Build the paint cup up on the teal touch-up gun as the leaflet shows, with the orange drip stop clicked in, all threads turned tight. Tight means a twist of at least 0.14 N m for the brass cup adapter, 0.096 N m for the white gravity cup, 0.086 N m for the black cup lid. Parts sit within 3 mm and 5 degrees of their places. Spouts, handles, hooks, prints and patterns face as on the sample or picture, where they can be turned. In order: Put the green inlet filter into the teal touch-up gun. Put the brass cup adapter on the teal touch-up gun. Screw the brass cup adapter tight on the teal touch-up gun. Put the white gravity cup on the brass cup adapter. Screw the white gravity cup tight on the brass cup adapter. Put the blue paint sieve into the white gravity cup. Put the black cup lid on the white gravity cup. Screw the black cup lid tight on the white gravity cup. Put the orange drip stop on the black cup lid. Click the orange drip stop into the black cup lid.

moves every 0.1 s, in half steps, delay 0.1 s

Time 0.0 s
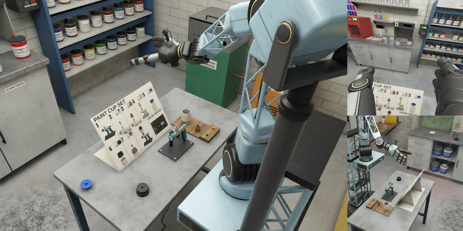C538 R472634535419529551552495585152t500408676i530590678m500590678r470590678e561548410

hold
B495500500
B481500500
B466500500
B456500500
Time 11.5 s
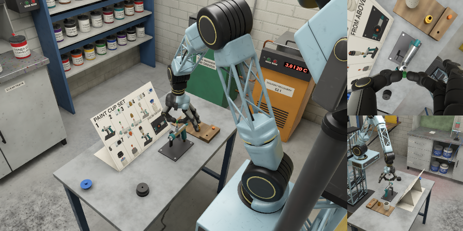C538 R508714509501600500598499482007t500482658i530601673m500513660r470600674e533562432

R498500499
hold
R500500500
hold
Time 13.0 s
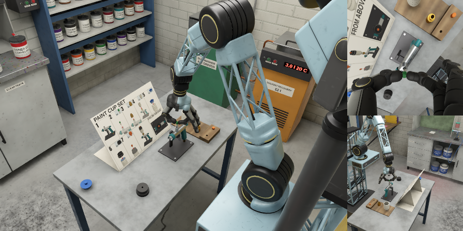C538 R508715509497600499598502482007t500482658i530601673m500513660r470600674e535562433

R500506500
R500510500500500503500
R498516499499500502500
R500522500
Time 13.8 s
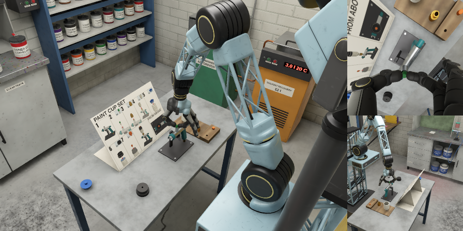C538 R508721509496600499598504482007t500482658i530601673m500513660r470600674e533564437

hold
hold
Rt500501502m500499502r500502499
Rt500487513i500507496m500516514r500508496
Rt500459522i500515490m500546522r500517490
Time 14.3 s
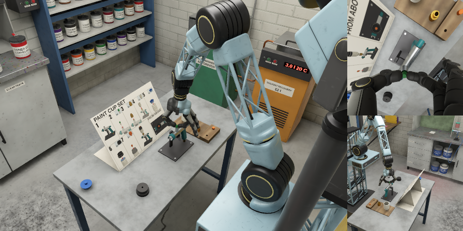C538 R508721509496600499598504482008t500482659i530601673m500513661r470600673e533564437

Rt500438519i500516490m500563521r500519487
Rt500441508i500516489m500570515r500516489
Rt500459498i500511491m500572509r500511491
Ri500507494m500532495
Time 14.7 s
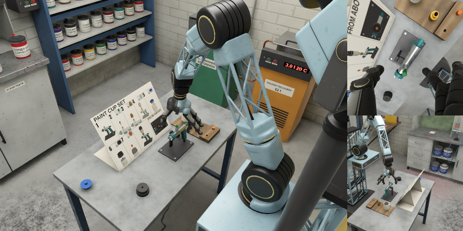C538 R508721509496600499598504482122t500424680i530620661m500569683r470620661e533564437

Rt500488496m500514496
Rt500494498i500505496
R500496500t500501499i500503497m500498499
R500488500t500506500m500493500
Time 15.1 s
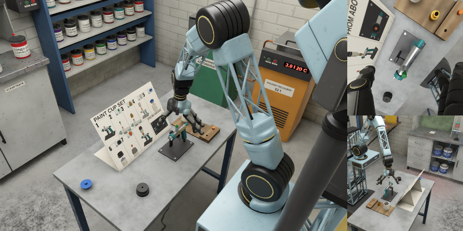C538 R508721510496600499598504482152t500409676i530623658m500590678r470624657e533564437

R500476506500498500500t500510500m500490500
R501466517500492500500t500510500m500489500
R504466535501484498500t500509499m500489499e518494507
R510472556501476498500t500507499m500489499e513502524
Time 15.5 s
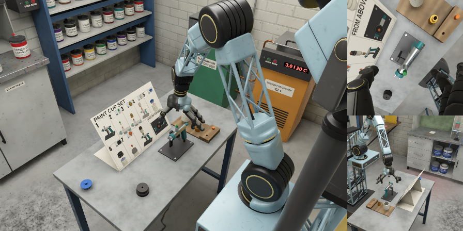C538 R508716512496600499599504486134t500419677i530624657m500577679r470624657e535563436

R515484573501470498500t500506499m500489499
R517498582501464498500t500506500m500490500
R522506579501462498500t500507500m500489501
R532508574501462498500t500508500m500489501
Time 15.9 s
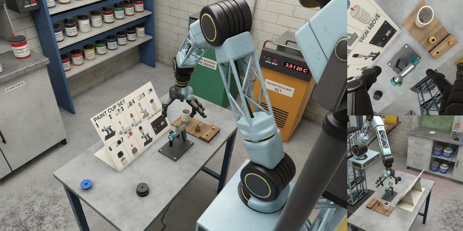C538 R511713527497600499600503509114t500427676i530624657m500565678r470624657e536565443

R545506564501462498500t500509500m500488500
R556506555503460500500t500509500m500489500
R566510545503462500500t500509500m500489500
R574516539503462500500t500509500m500489500
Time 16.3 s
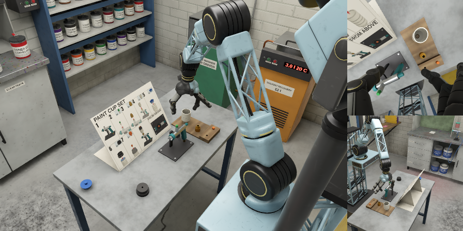C538 R521715540499600499593502537092t500436676i530624657m500551678r470624657e539569453

R575534532501464498500t500509500m500488500
R569556527501468498500t500509500m500488500
R554576517501476498500t500509500m500488500
R535590511501486498500t500509500m500495500
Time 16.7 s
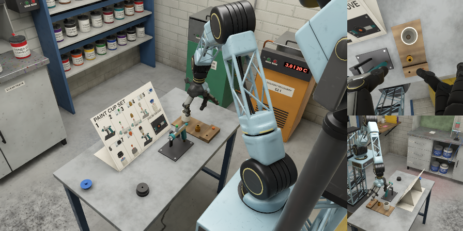C538 R536724546500600499581501559070t500445676i530624657m500538678r470625657e545572462

R519588505501494498500t500510500m500495500
R506578502503498500500t500511500
R500558500t500512500
R500536500t500512500
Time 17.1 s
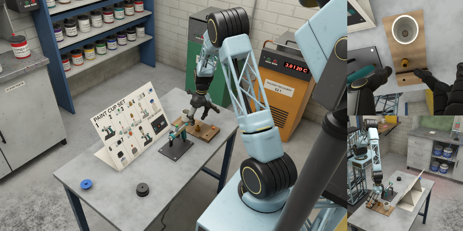C538 R540741547500600500578500563053t500456676i530624657m500532678r470625657e545581473

R500518500500500500500t500504499i500499501m500493498r500499501
Rt500501500i500501500m500500499r500500499
Rt500502500m500501500r500500499
Rt500504500r500501499
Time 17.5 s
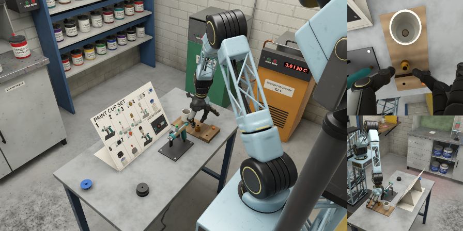C538 R540745547500600500578500563043t500462676i530625657m500529677r470624658e544584476

hold
hold
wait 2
R501514498
R501526498
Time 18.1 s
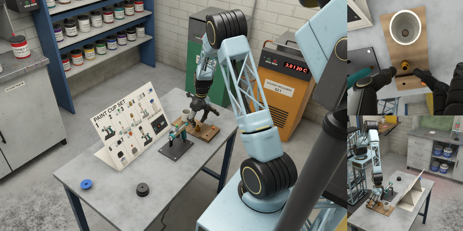C538 R540745547500600500578500563042t500466676i530624658m500531678r470625656e544583476

R501538498
R500538500
R500534500501500498500
R500526500
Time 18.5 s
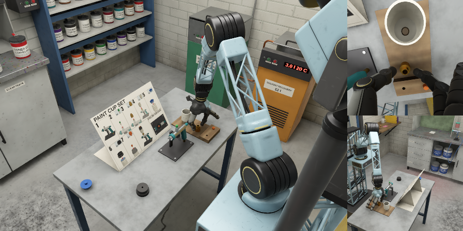C538 R540751547500600500578500563042t500466676i530624658m500531678r470625656e544587480

hold
R500504500
hold
hold
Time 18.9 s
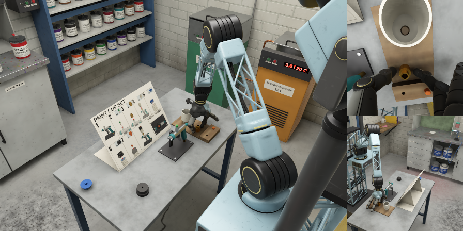C538 R540755547501600500578499563042t500466676i530624658m500531678r470625656e543589482

Rt500502500m500498500
Rt500505500m500495500
Rt500505500
Rt500505500m500495500
Rt500505500m500495500
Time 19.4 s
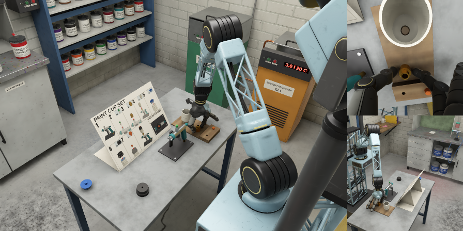C538 R540755547501600500578499563035t500469676i530624658m500528678r470625656e543589482

Rt500505500m500495500
Rt500505500m500495500
Rt500501500m500499500
Rt500507497i500499501m500489496r500497503
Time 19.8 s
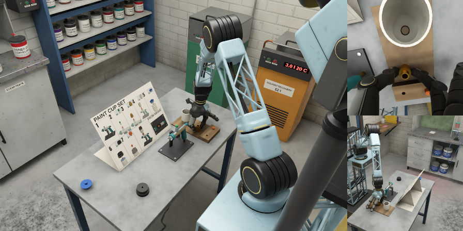C538 R540755547501600500578499563026t500474676i530624658m500524678r470625656e543589482

Rt500514495i500495504m500478491r500493506
Rt500519492i500491507m500471487r500493506
R500494500t500518493i500491507r500492506
R500488500t500519493i500492506r500492506
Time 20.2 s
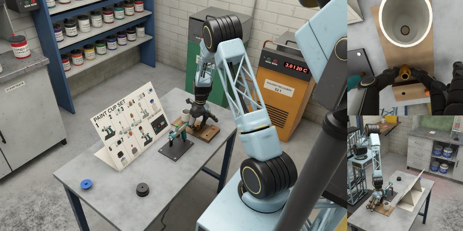C538 R540755547501600500578499563023t500475675i530618663m500522677r470619662e543589482

R500476500i500492505r500492506
R500462500i500492505m500472488r500492505
R500442500i500492505r500492505
R500424497i500492505r500492505e518456460
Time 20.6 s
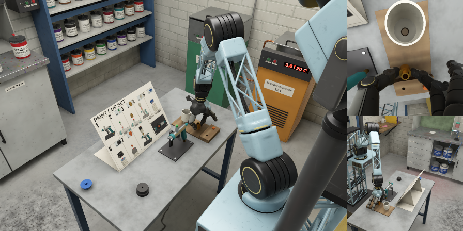C538 R540749547501600500578499563023t500476675i530608669m500522677r470609668e543587479

R497410495500496500500i500492505r500492505e520450449
R492404488500494500500i500493504r500492505
R480408478500486500500
R470416467498478499500
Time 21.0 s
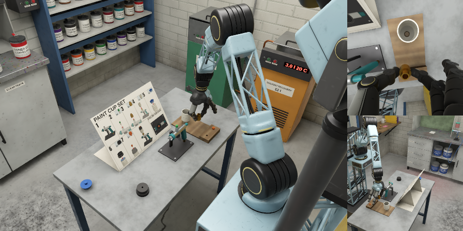C538 R539730545500600501576499565023t500476675i530600674m500522677r470600674e546577469

R462434455497472500500
R454450446497468500500
R451464440498464499500
R450468442500464500500i500498500
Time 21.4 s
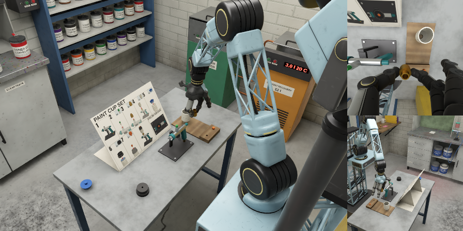C538 R530717536500600500560499580023t500476675i530598675m500522677r470598675e548568456

R450472442500464500500
R450472442499464502500
R448472441497464500500t500518494i500498501
R451472443498464499500
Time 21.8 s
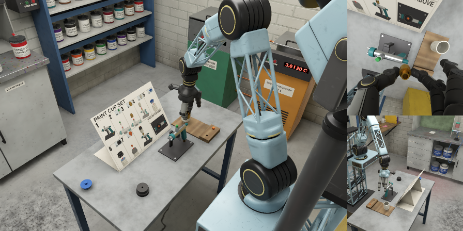C538 R520712523500600501537499593023t500476675i530596675m500522677r470598675e549562446

R453478444498466499500
R456484450499468502500
R465498460499476502500
R476510472499484502500
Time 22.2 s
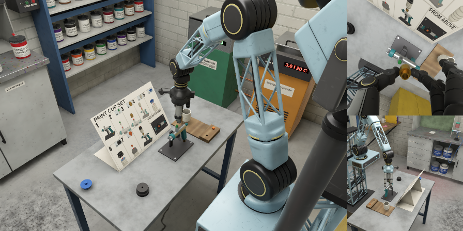C538 R510708512500600501514499599023t500476675i530595676m500522677r470598675e550559438

R487516484500492500500
R497516495500496500500
hold
hold
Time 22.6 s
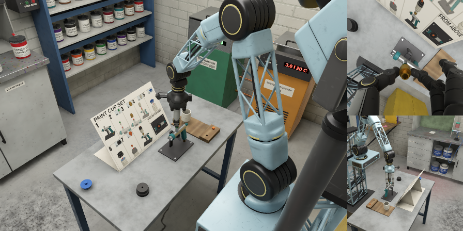C538 R508711509500600501508499600023t500476675i530594676m500522677r470598675e549559438

hold
hold
R500500500
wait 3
R500502500
R498506499
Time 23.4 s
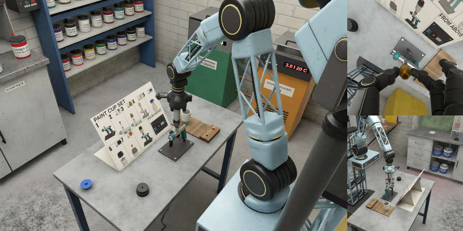C538 R508711509500600501508499600023t500476675i530594676m500522677r470598675e549559438

R498512499501500498500
R500516500
R500518500
R500520500
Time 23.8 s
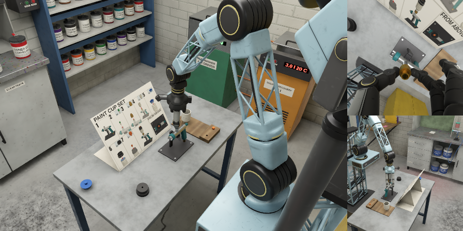C538 R508713509501600501508499600023t500476675i530594676m500522677r470598675e548560439

R500518500
R500514500500502500500
R500508500502512501500
R500502500502524501500
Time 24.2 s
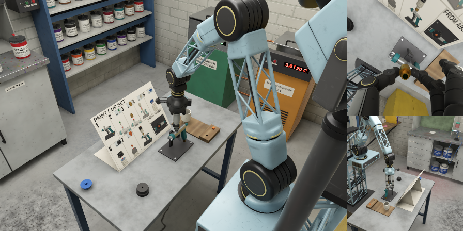C538 R508717509501600501509499600023t500476675i530594676m500522677r470598675e546561442

R500502500500540500500
R500502500498554499500
R500502500500568500500
R500502500500578500500
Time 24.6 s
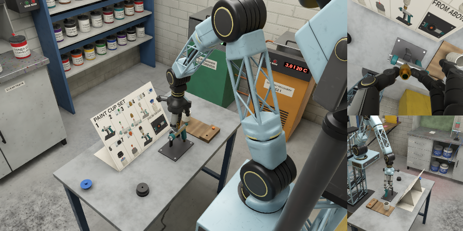C538 R508717509501600501534499594023t500476675i530594676m500522677r470598675e544562440

R500502500500582500500
R500502500500584500500
R500500500500584500500
R500502500500582500500
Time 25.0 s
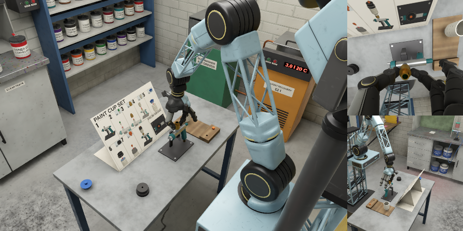C538 R508717509501600500580499560022t500476675i530594676m500522677r470598675e539562438

R500502500500582500500e481502492
R500500500500582500500
R500500500500582500500
R498502499500582500500
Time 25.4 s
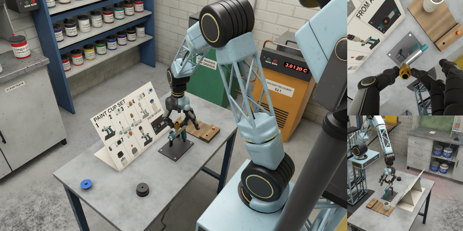C538 R508717509501600500600499504023t500476675i530594676m500522677r470598675e535563436

R498502499500582500500
R500500500500580500500
R501500498500570500500
R500500497502558501500
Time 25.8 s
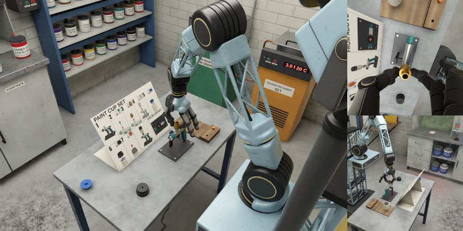C538 R508717509501600499585499447023t500476675i530594676m500522677r470598675e529564432

R498500499500540500500
R498500499500526500500
R500502500500512500500
hold
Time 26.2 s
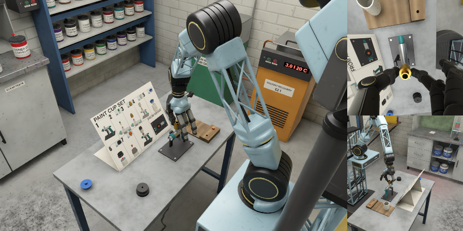C538 R508717509500600500564500423023t500476676i530594676m500522677r470598675e526565430

hold
Rt500509497m500486495
R498502499500496500500t500499500m500499500
R498502499500492500500m500501500
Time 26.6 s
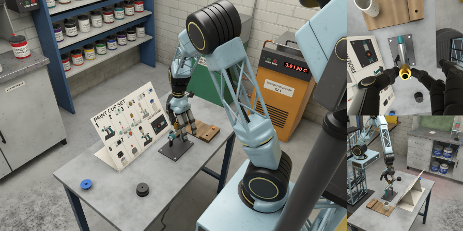C538 R508717509500600500563500422023t500475676i530594676m500522677r470598675e526565430

R500502500500488500500t500499500
R500502500500474500500
R500500500500458500500t500499500m500501500
R500498500500436500500t500495500i500502499m500504500r500502499
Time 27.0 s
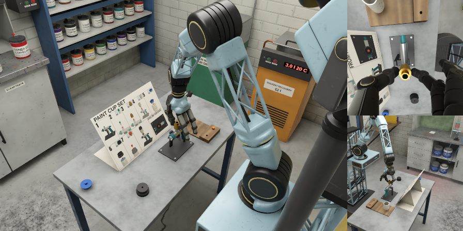C538 R508717509500600500573500432027t500473676i530594676m500524678r470598675e527565431

R500498500500420500500t500494500i500515492m500506500r500514492
R502500501500410500500i500520489r500515491
R502500501500408500500t500498500i500522486m500503500r500514491
R500500500500410500500i500516489r500507495
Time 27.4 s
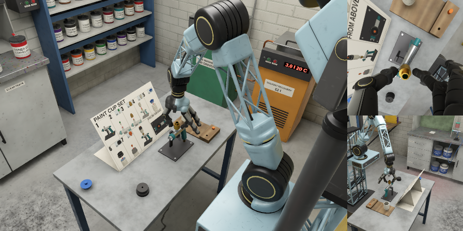C538 R508717509501600500599499483038t500468676i530609669m500530678r470611668e532563434

R500498500499410502500i500511491r500512490
R500498500499410502500i500507494
R502498501500410500500
R500500500500408500500
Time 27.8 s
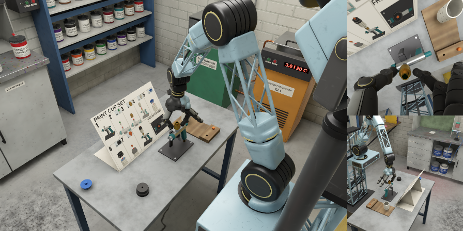C538 R508717509501600500588500547038t500468676i530620661m500530678r470619662e537562437

R498500499499408502500i500503497r500505496e533496520
R500500500499410502500
R502500501500410500500r500504496
R500500500500410500500i500503497
